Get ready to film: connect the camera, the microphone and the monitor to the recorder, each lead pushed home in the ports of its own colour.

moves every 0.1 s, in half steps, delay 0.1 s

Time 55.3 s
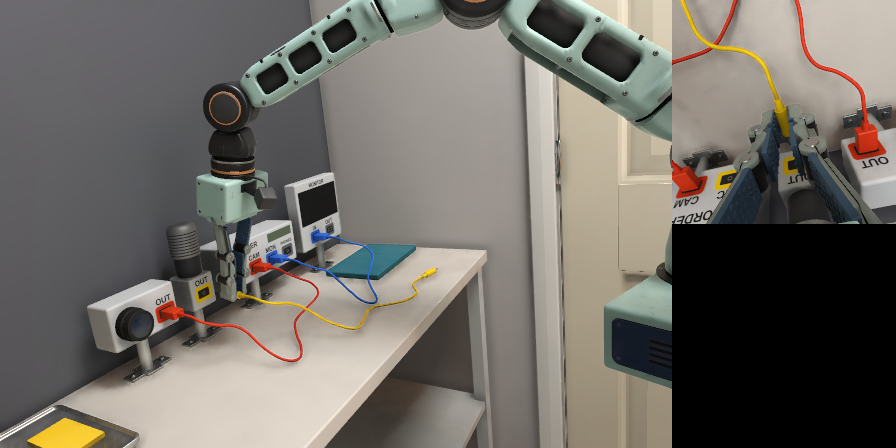C513 R447561442481598511449500414010e543467419

hold
R493504505
R484506510
R475506514
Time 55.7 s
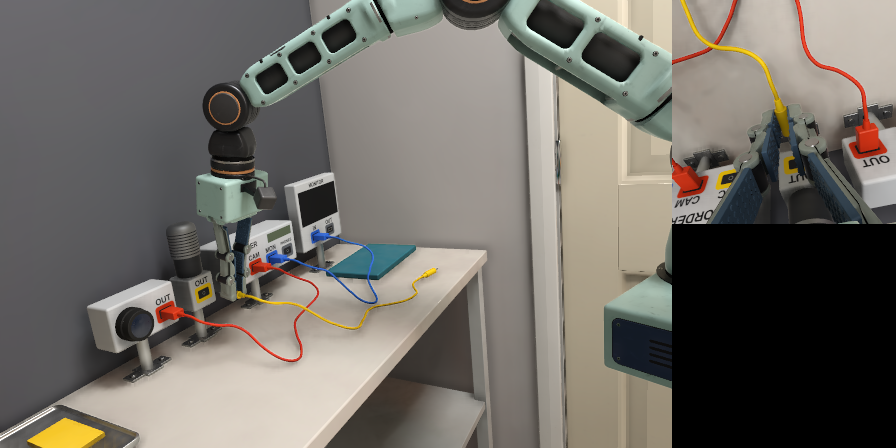C513 R446562443482598511448500414010e541469419

R473504516
R477502515
R482500511
R485498508
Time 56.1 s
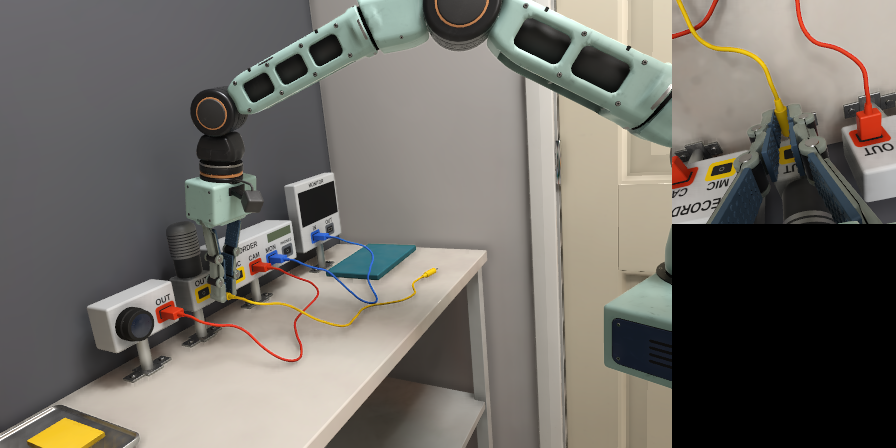C513 R441563446482598511448500414010e537474421

R487500506
R489500506
R491500507
R489500508
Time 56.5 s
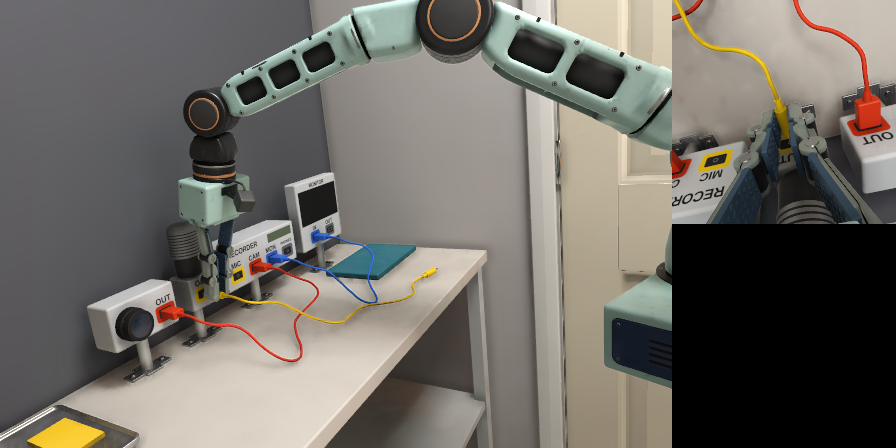C513 R438563448482598511448500414010e536478421

R486500510
R482500511
R480500513
R480500513
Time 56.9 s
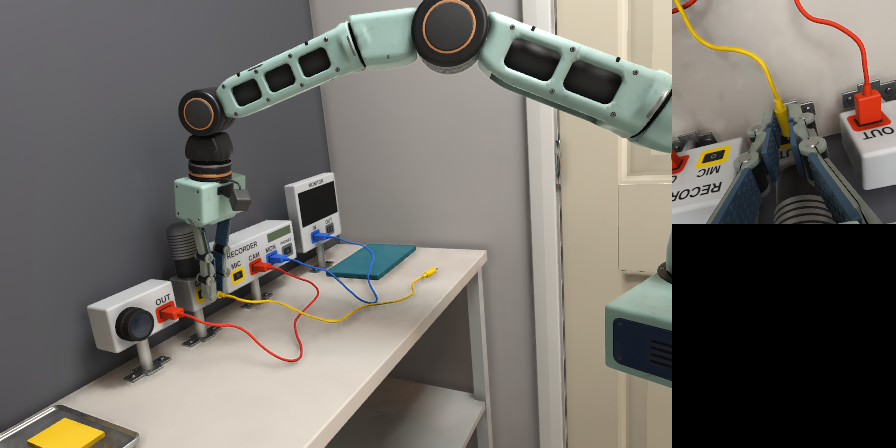C513 R437562448483598510448500414010e533481422

R475502516
R471502518
R466502521
hold
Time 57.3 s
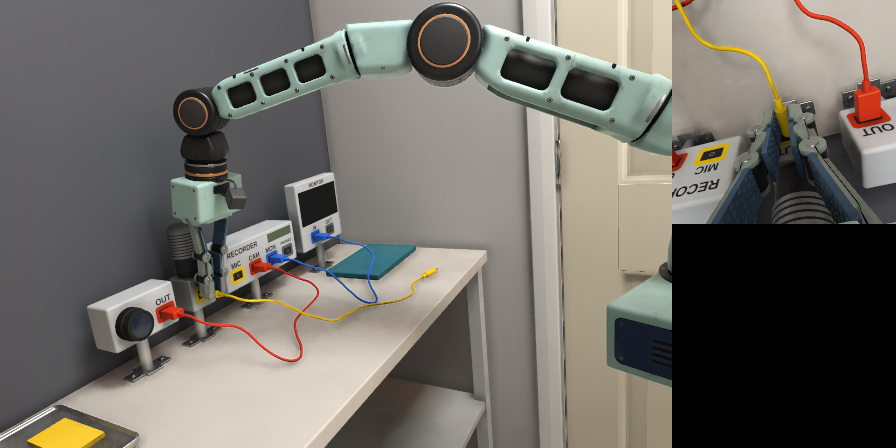C513 R436562449485598509448500415010e531486423

hold
R475502516505500509500
hold
hold
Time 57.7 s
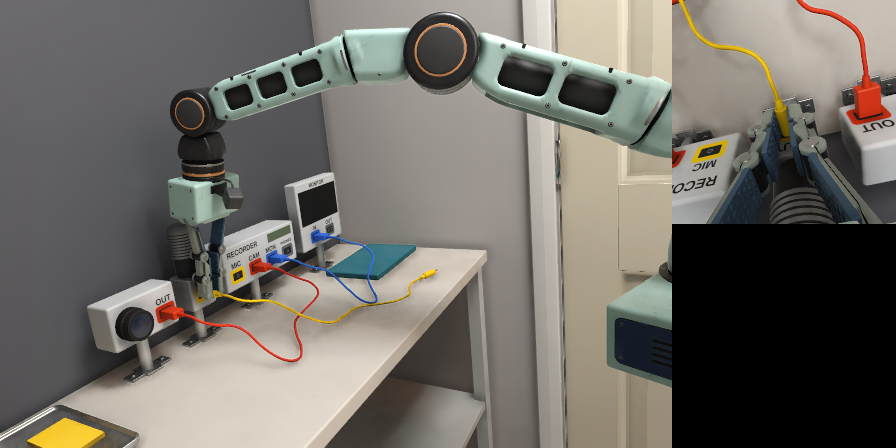C513 R436562449485598510448500415010e531486423

R484502510
R495502503
R500502500
R502502498
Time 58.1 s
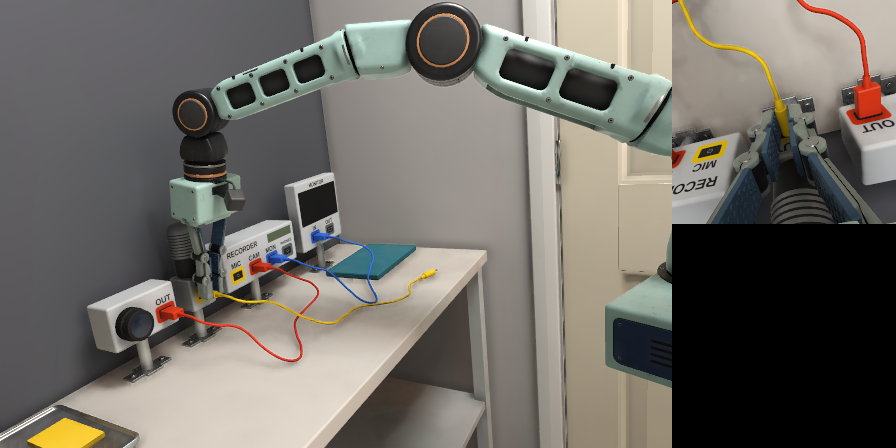C513 R436562449482598511448500414010e533481422

hold
hold
R502502498500500500512
hold
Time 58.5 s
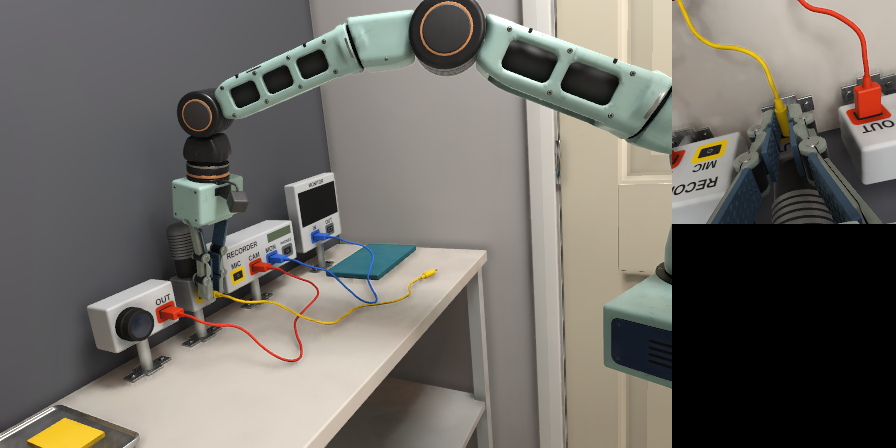C513 R436563449481598511448500414010e534480422

hold
hold
R500498500
R502494498
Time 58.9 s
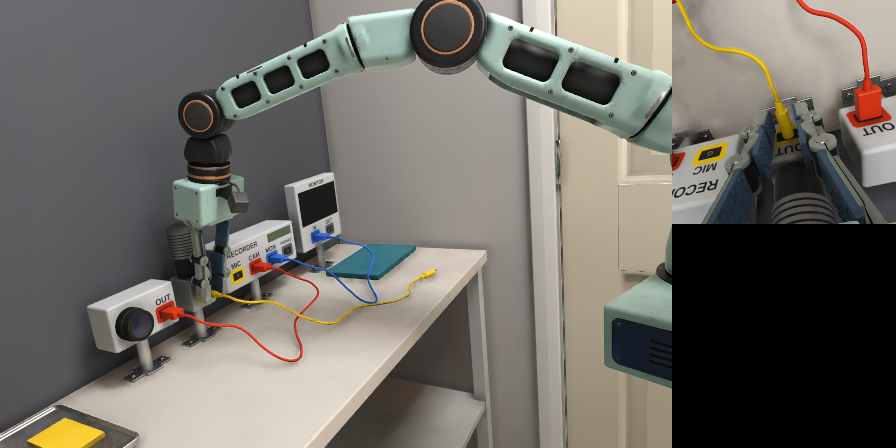C513 R436563449481598511448500414022e534480422

R507486497
R513478492
R520472487500502500500
R531468481500508500500
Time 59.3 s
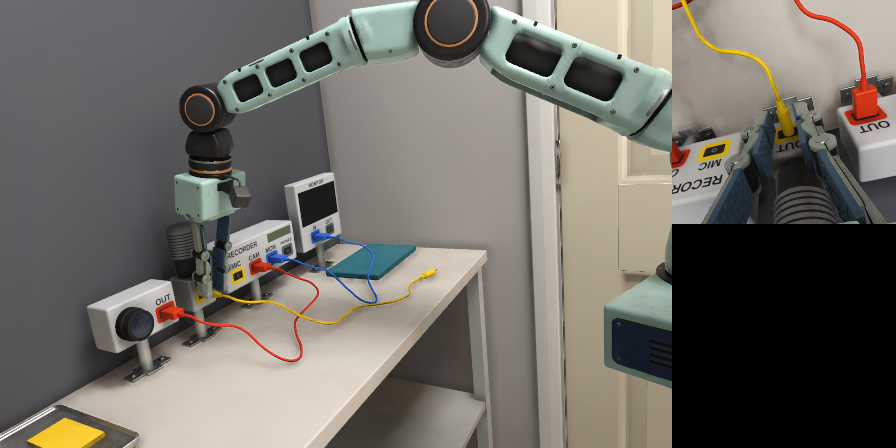C513 R438559448481598511448500414022e537475421

R544468477498516498500
R561476487498526498500
R572488503498534498506
R578498520498536498500
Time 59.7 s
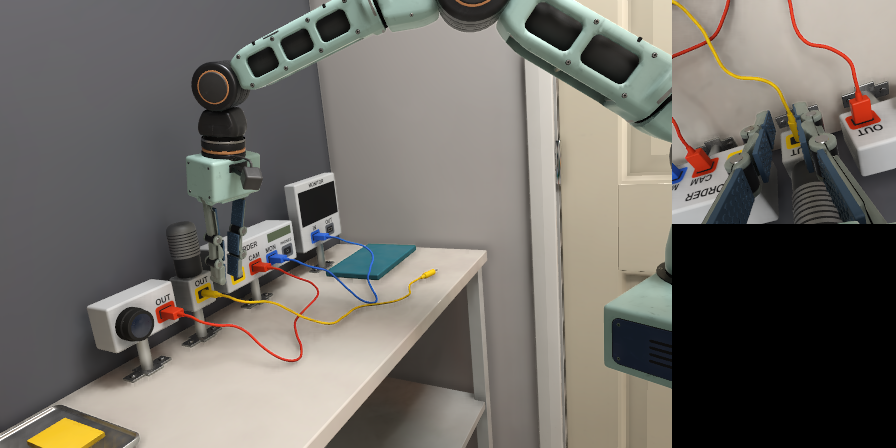C513 R449554445483598514436500423023e546463417

R574504532498536500500
R572508542498536498500
R570508543498536498500
R566508543500536498500
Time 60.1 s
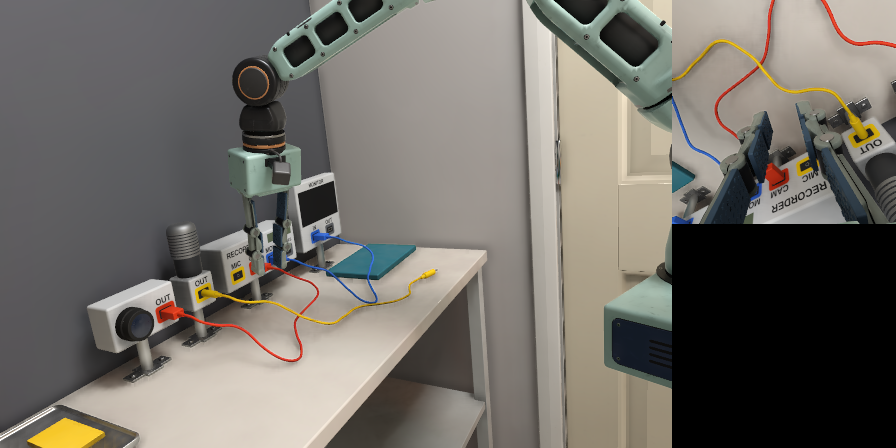C513 R465554452488598516418499443028e554456416

R570510545500538498500
R570510545498536498500
R570508547498536498500
R570508545498536498500
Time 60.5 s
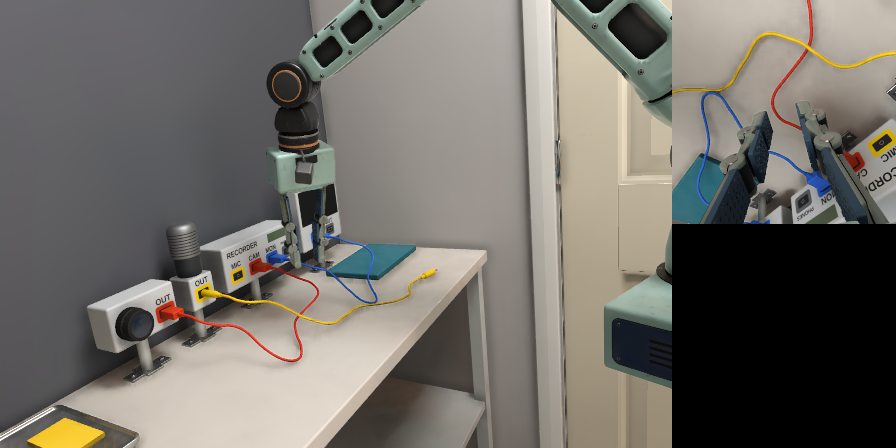C513 R480556462493598518405500467028e559452417

R568510543498536500500
R570510545498536500500
R568508545500536498500
R568510543500536498500
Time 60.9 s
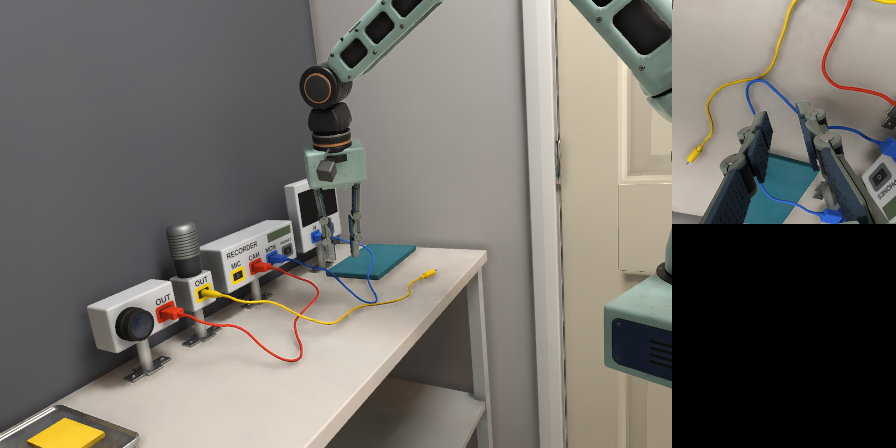C513 R495558472499598518400500494028e564450418

R566510543498536500500
R568510545498536500500
R568510543498536500500
R568512543500536500500
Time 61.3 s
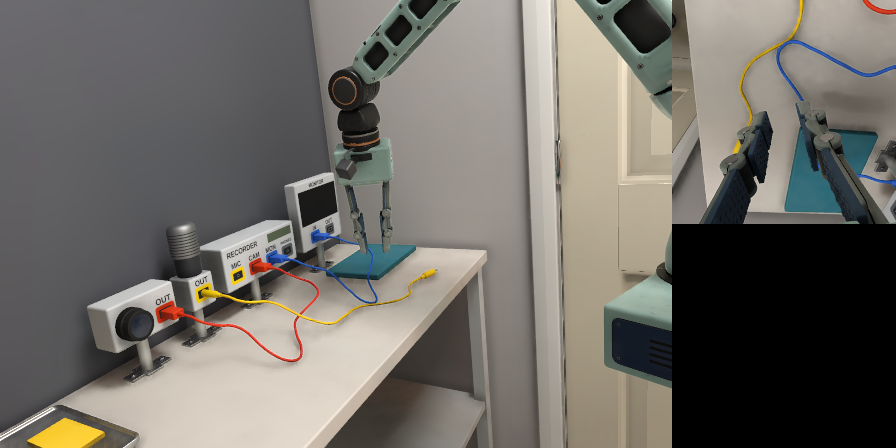C513 R510561481504599517402500522028e567449421

R564516542500536500500
R557520537498536500500
R552522532498536498500
R542524527500536498500
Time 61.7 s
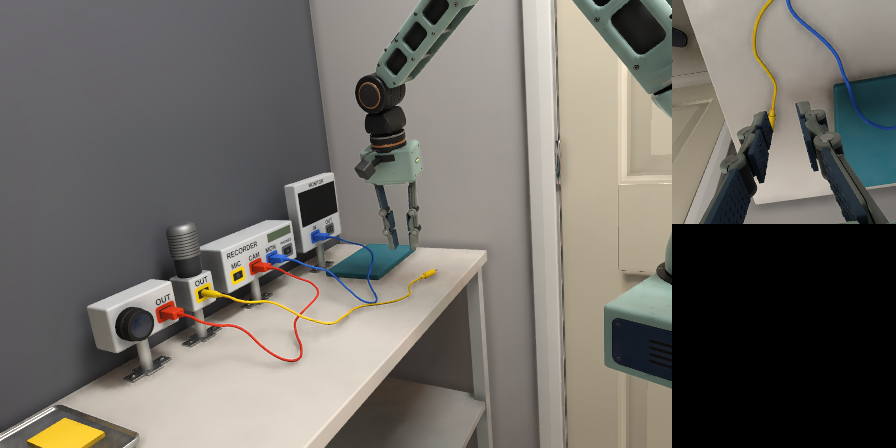C513 R523564490508599514412500547028e567449424

R533524521500536500500
R526522516500532500500
R520518513500526500500
R515514510500520500500
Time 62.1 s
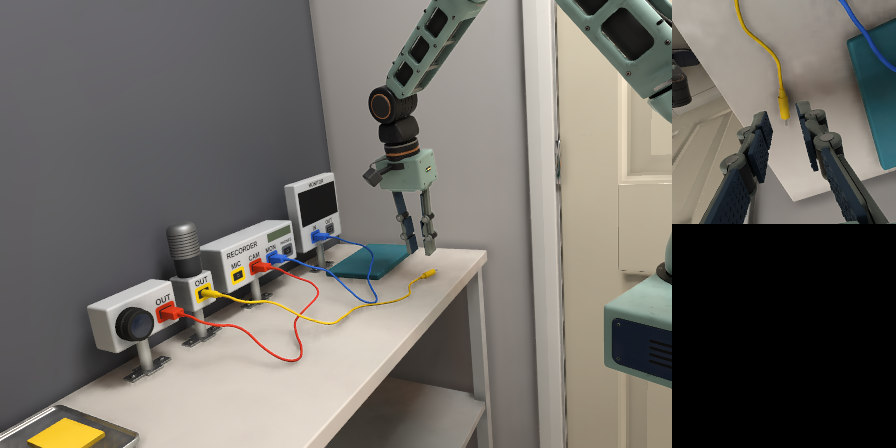C513 R530569494511599511426501568028e565452427

R509510506500512502500
R504504503
R500500500500500500500
R498500500
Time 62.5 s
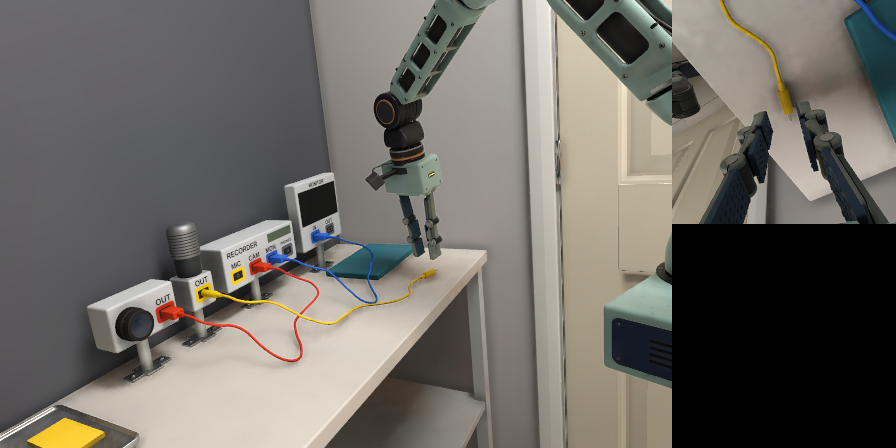C513 R532571496511599510432500573028e564452428

hold
R500502500
R500510500
R500520502500502500500
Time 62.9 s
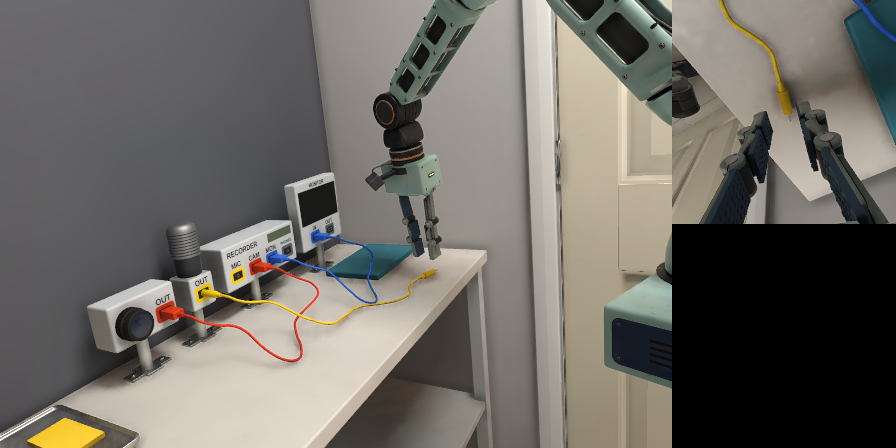C513 R531572496512599510432500573028e564453428

R499532504
R497538504
R500538502
R500530500
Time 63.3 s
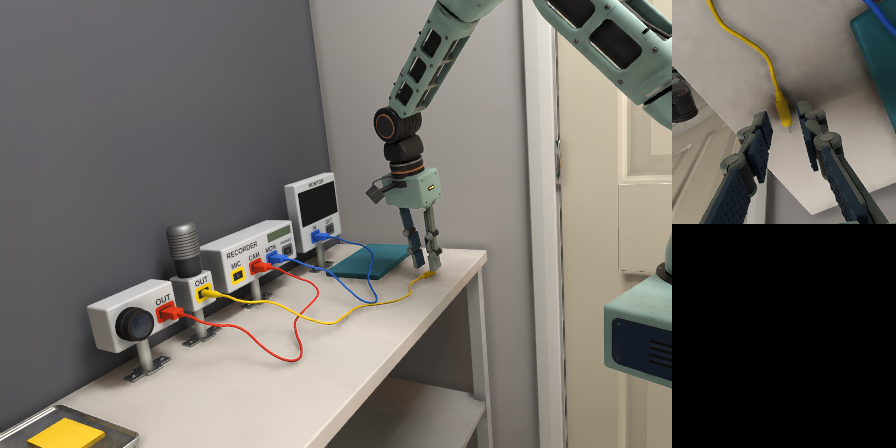C513 R531579496512599510433501574028e561456431

R500520500
R500512500
R502506500
R502504500500500500490
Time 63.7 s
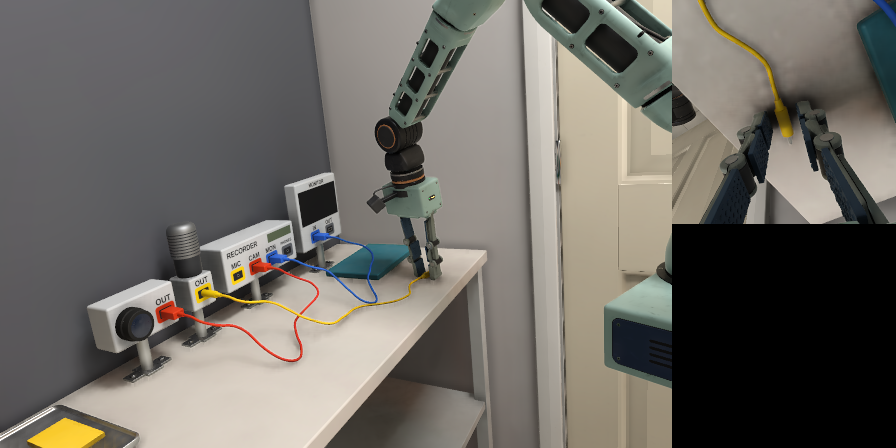C513 R531582496512599510433500574028e560457431

R502504500500500500490
R500504500500500500490
R500504500500500500482
hold
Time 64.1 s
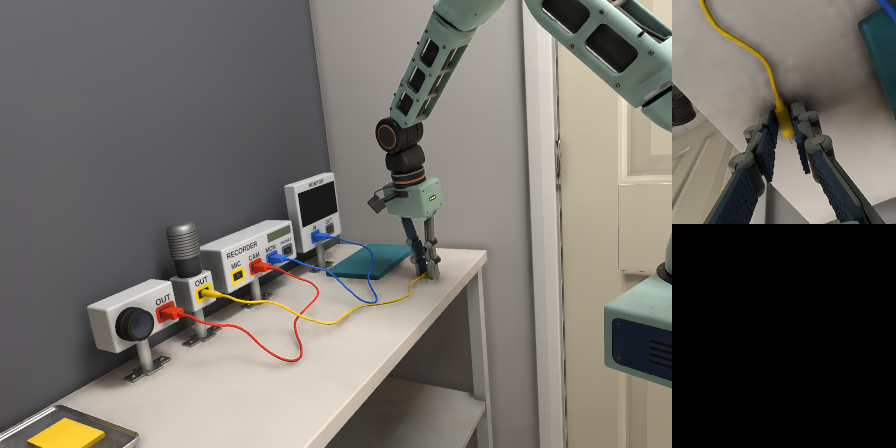C513 R531582496511599510433500574011e560457431

hold
hold
hold
hold
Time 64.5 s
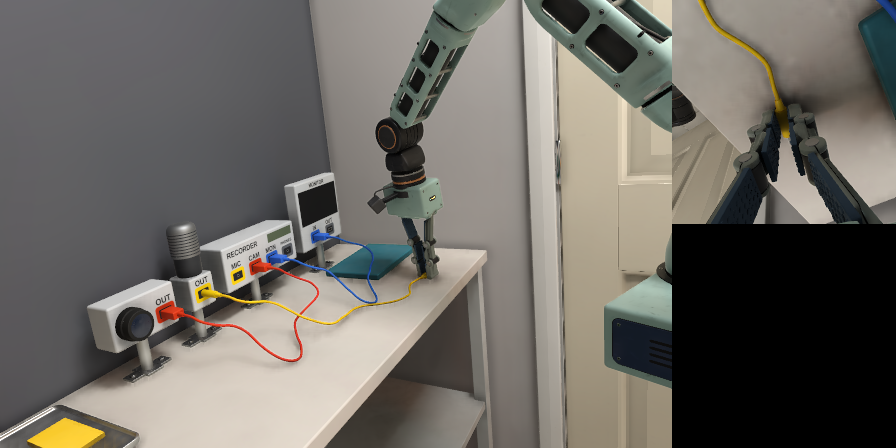C513 R531582496511599510433500574010e560457431

hold
R498494500
R496484499
R494470497500498500500
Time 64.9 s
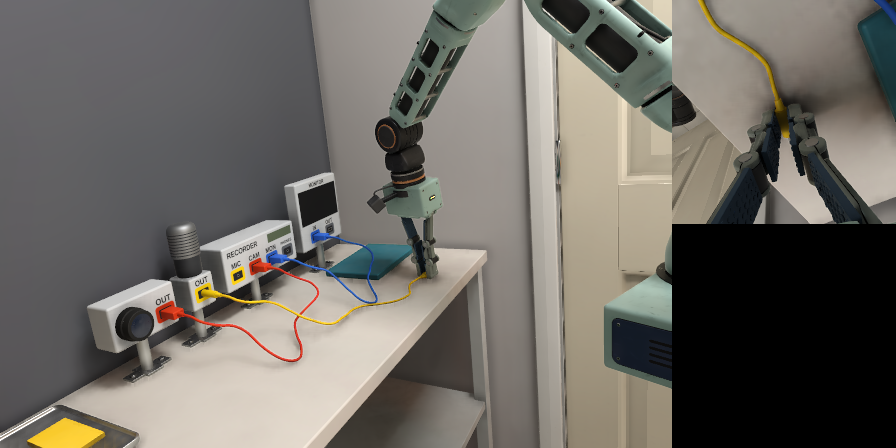C513 R531581496511599510433500574010e560456431

R493458495500494500500
R487444492500482500500
R482434487500472498500
R476426484500468498500
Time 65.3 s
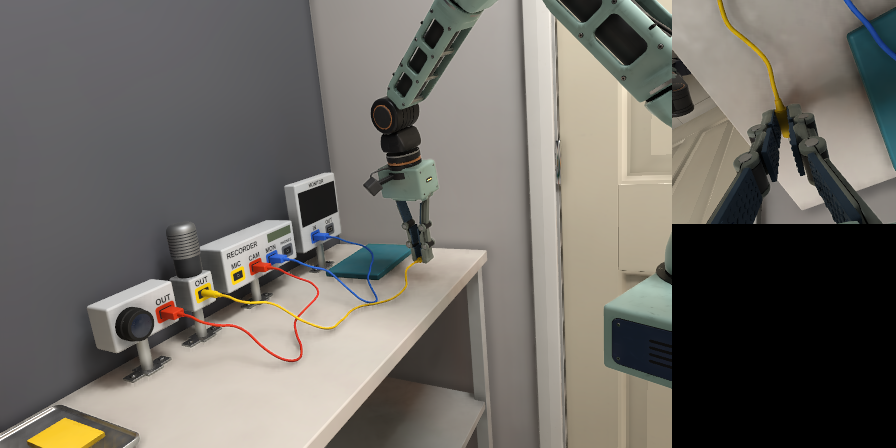C513 R528569494510599512424500565010e565452427

R472420483500464500500
R472418483500462500500
R469420481500462500500
R461430476498462500500
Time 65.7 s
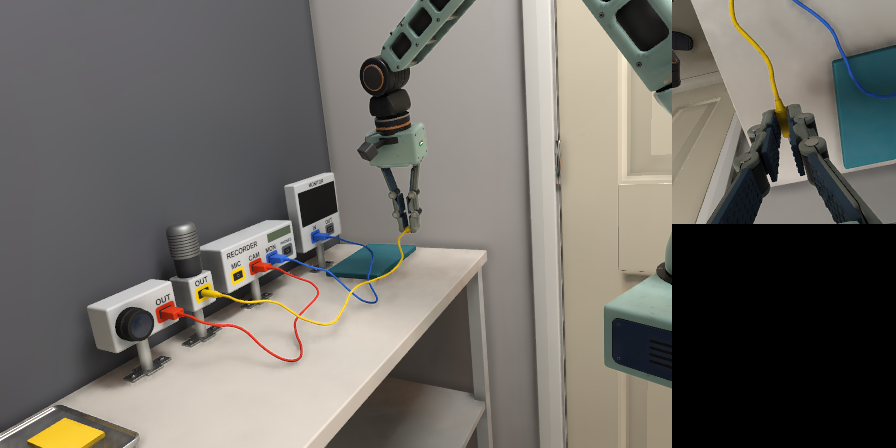C513 R522552490507599515409500542010e572446421

R450436470498462500500
R443448465500464500500
R437458460500462500500
R432470457500462500500
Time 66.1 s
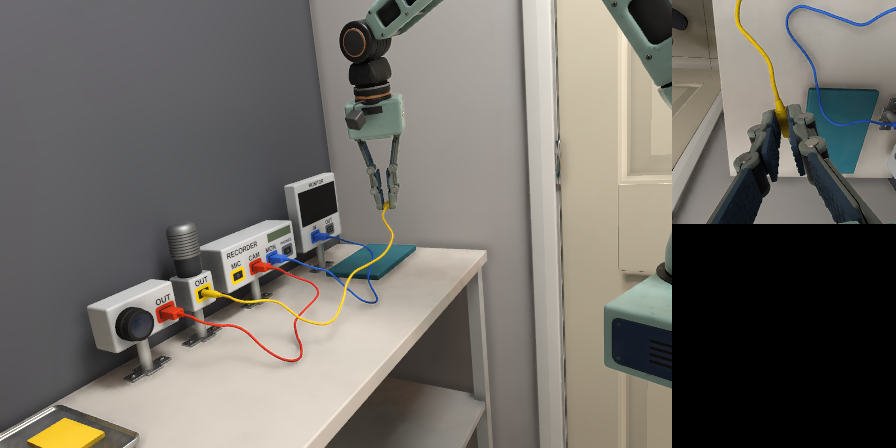C513 R510540483502599516401500514010e574445418

R428482454500462500500
R424492454500462500500
R424498454500462500500
R424504456500462500500
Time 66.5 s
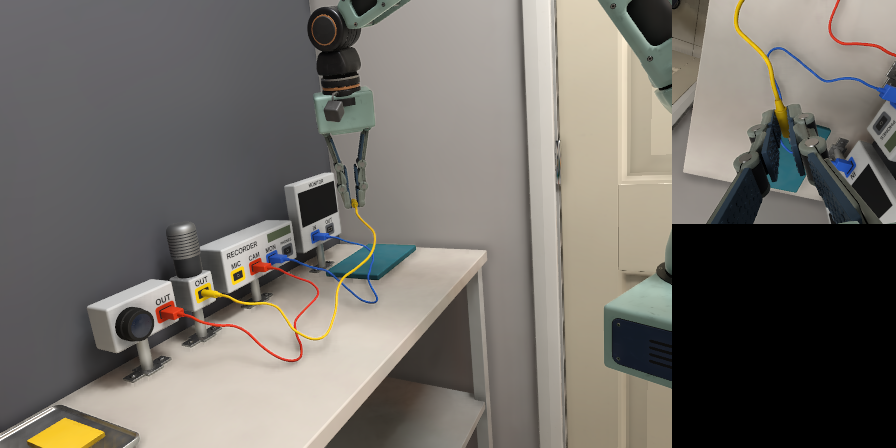C513 R494537472499599516401501485010e569447417

R426512458500464502500
R425520462500462502500
R424528466500462502500
R427540474500462502500
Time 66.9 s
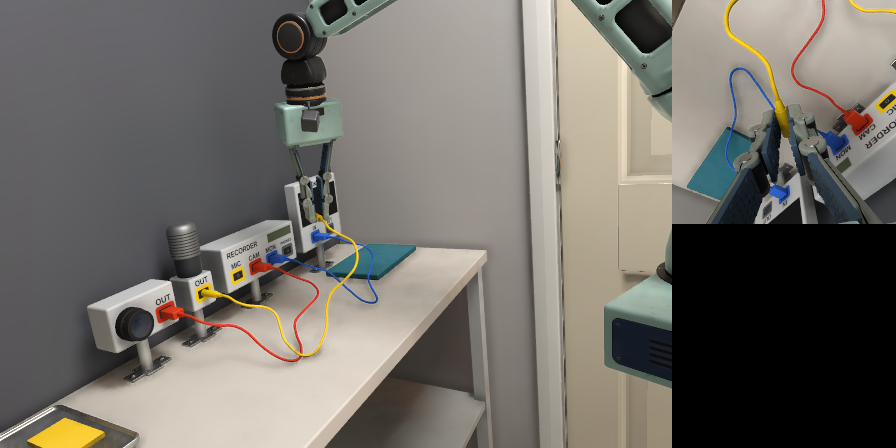C513 R478541464494599514409501458010e560452418

R432548479500462502500
R441552489500462502500
R448552494500462502500
R460550498500462500500
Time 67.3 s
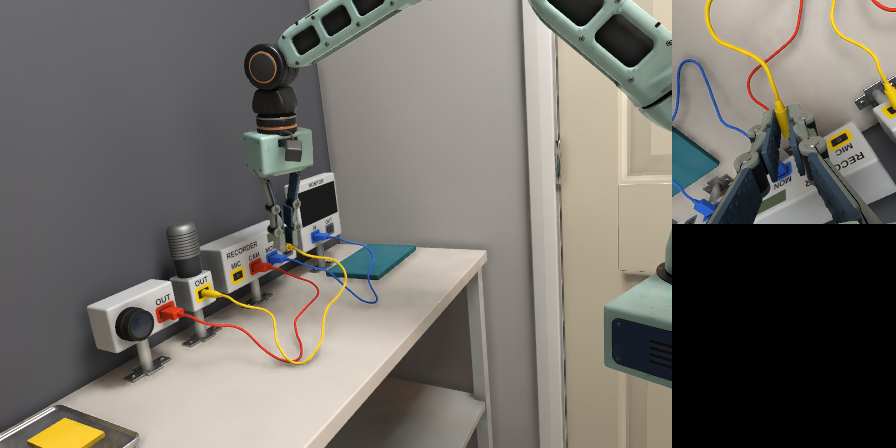C513 R465552461490599512425500434010e551460422

R467544501500464500500
R476534500500468502500
R480528501500472502500
R486520500500478502500
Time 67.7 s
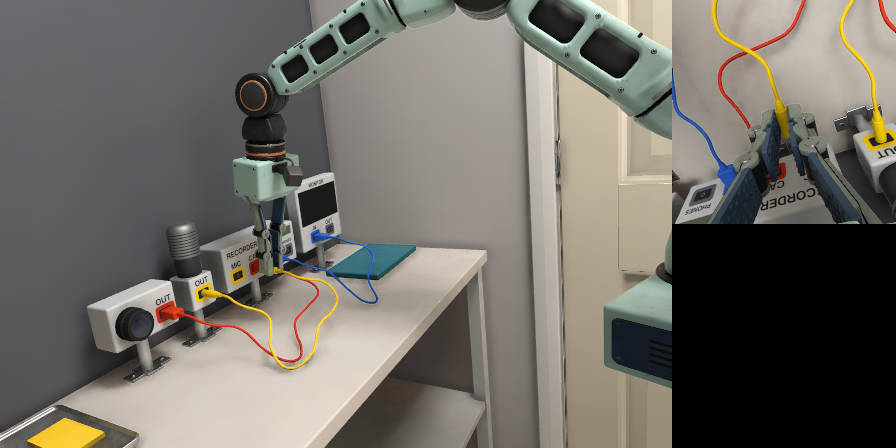C513 R459560461487599509443500418010e547465426

R490514500500486500500
hold
hold
R500500500
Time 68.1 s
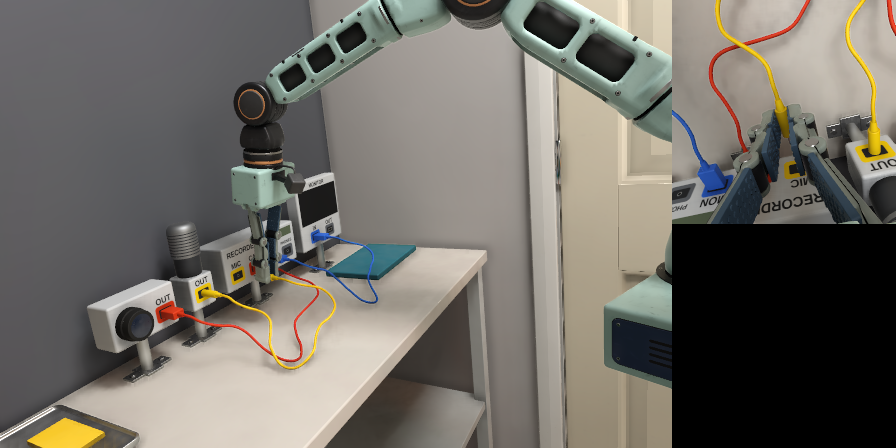C513 R458562461486599508448500414010e547466427

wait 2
R493500505
R484502510
R478504513
R475504514
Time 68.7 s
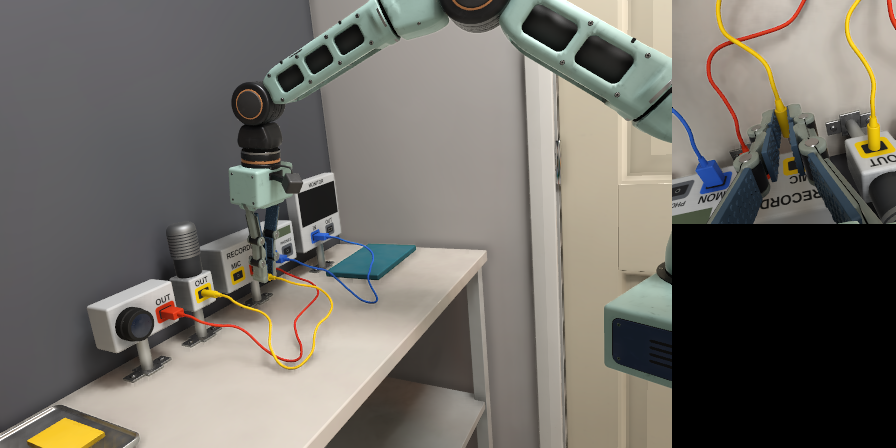C513 R455562462487599508448500414010e544470428

R477502515
R482500511
R487500508502500502500
R489500506
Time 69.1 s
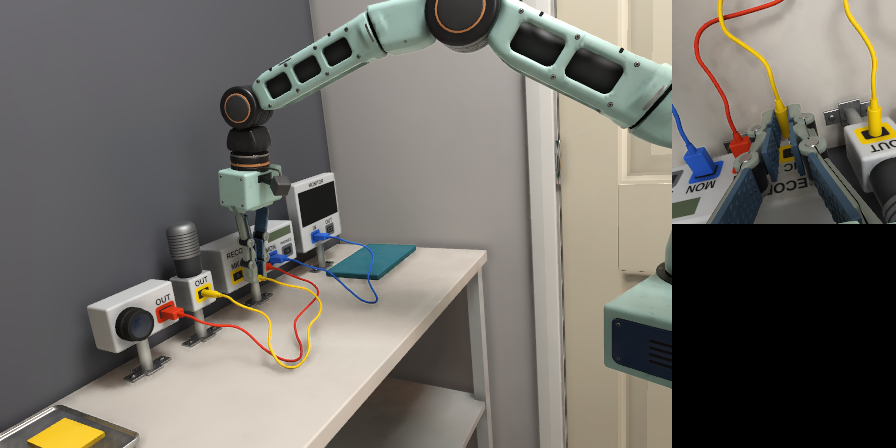C513 R451563465486599508448500414010e541474430

R489500506
R489500506
R489498506
R486500510
